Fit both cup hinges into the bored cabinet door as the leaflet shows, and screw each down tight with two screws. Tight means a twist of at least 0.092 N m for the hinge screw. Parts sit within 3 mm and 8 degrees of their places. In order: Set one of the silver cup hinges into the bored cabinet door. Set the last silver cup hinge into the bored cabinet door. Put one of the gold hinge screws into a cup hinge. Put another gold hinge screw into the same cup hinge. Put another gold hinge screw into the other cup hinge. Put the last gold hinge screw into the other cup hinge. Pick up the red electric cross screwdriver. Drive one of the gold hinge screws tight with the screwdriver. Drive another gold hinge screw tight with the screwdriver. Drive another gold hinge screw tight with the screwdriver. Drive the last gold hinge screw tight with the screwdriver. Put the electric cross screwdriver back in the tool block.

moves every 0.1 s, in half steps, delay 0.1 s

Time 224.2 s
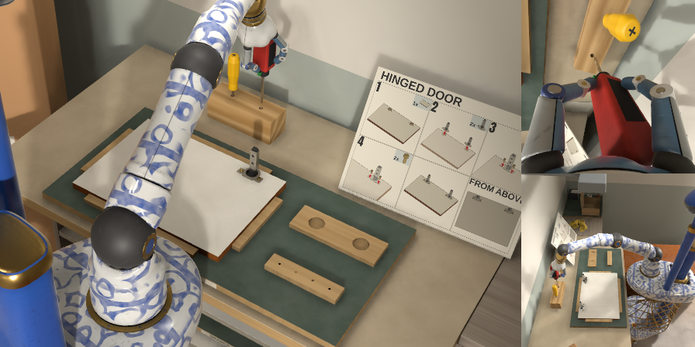C542 R521793673519594527557467576042t500473645i525516645m474517645e488733577

R499498497498500499500t499516493
R499498497496500500500t499516494
R497500498t499516493
R498502499t499516493
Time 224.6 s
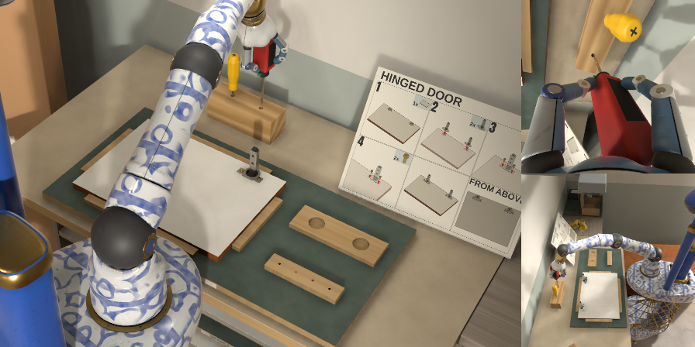C542 R520793672519595525557469576042t500473645i525516645m474517645e487734578

R501502498t499516493
R501506498t499516493
R498508499t499516493
R498508499t499516493
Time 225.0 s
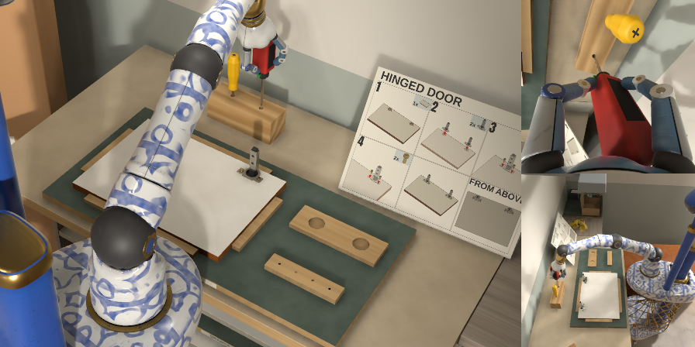C542 R520795672519595525557469576042t500473645i525516645m474517645e487734578

R500508500t499516493
R501508498t499516493
R501508498t499516493
R499508497t498516493
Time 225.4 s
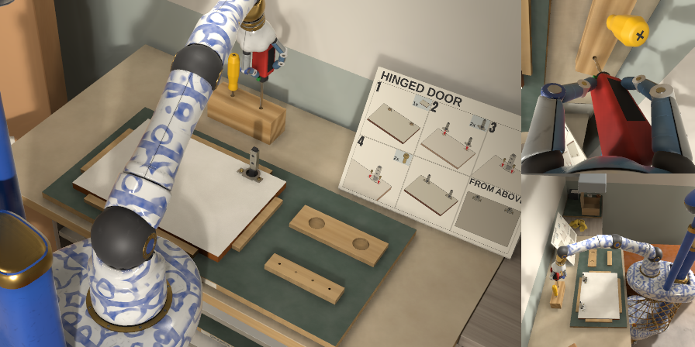C542 R520797672519595525557469576042t500473645i525516645m474517645e488734578

R498508499t498516493
R500506500t498516493
R500508500t498516493
R501508498t498516493
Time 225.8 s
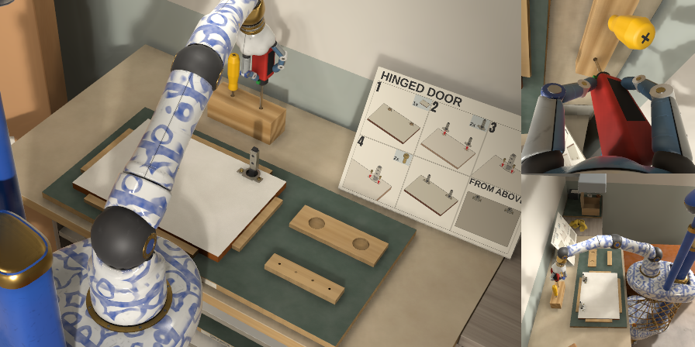C542 R520799672519595525557469576042t500473645i525516645m474517645e488735578

R499508497t498516493
R499508497t498516493i459485474
R500506500t498516493
R500506500t498516494
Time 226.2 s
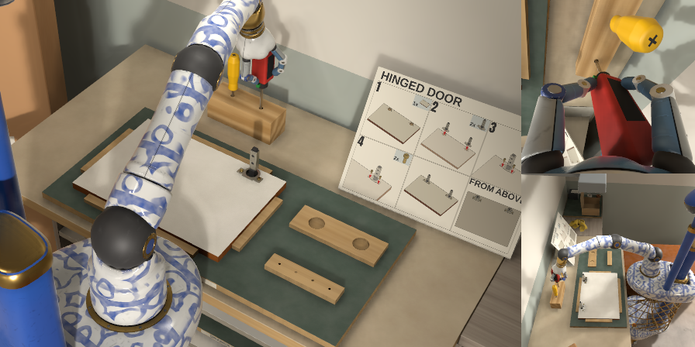C542 R520802672519595525557469576042t500473645i525516645m474517645e488735578

R498508499t498516493
R499508497t498516493
R501508498t498516493
R500508500t498516493
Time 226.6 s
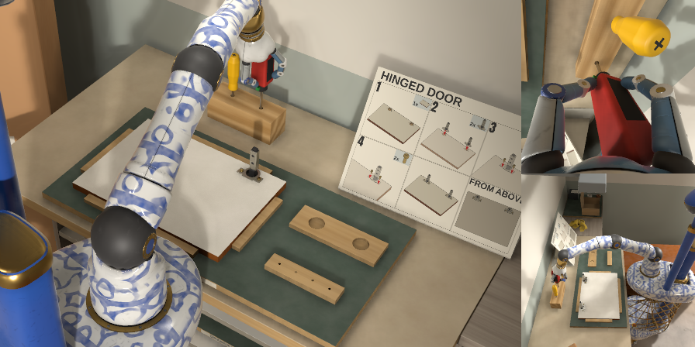C542 R520805672519595525557469576042t500473645i525516645m474517645e488735578

R500508500t498516493
R498506499t498516493
R499506497t498516493
R501506498t498516493
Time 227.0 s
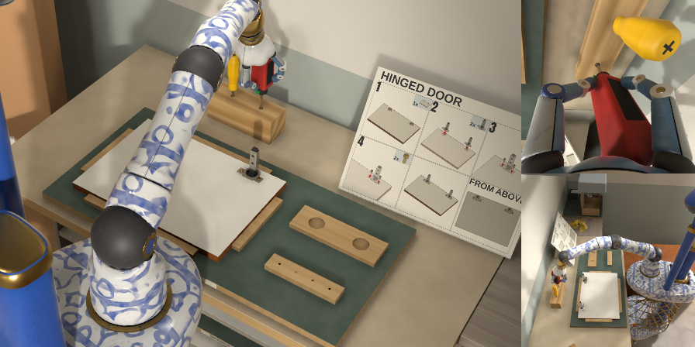C542 R520807672519595525557469576042t500473645i525516645m475517645e488736579

R501508498t498516493
R500508500t498516493
R500508500t498516493
R498508499498500499500t498516493
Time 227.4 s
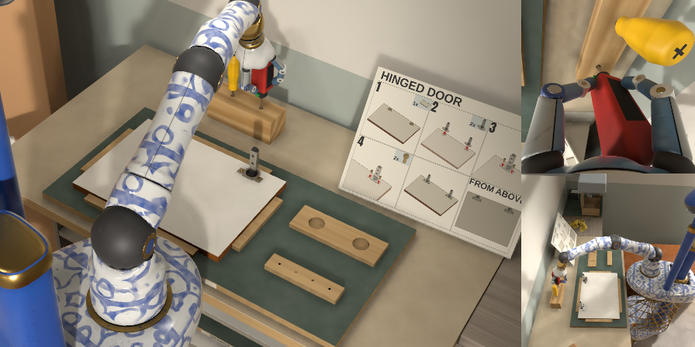C542 R520809672519595525557469576042t500473645i525516645m475517645e488736579

R499506497t498516493m545486470
R501504498t498516493
R501504498t498516493
R498504499t498516493
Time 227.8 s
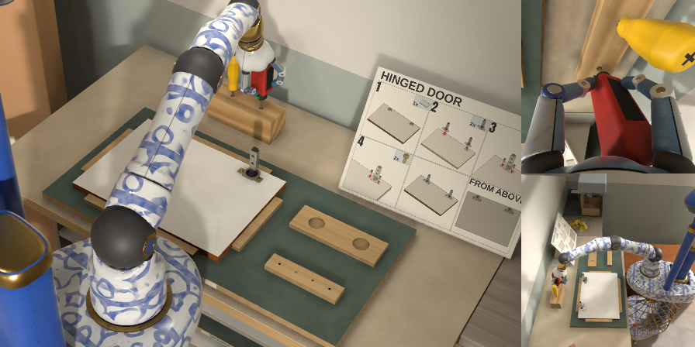C542 R520811672519595524557469576042t500473645i525515645m475517645e488737579

R498502499t498516493
R501500498t498516493
Rt498516493
Rt498516493
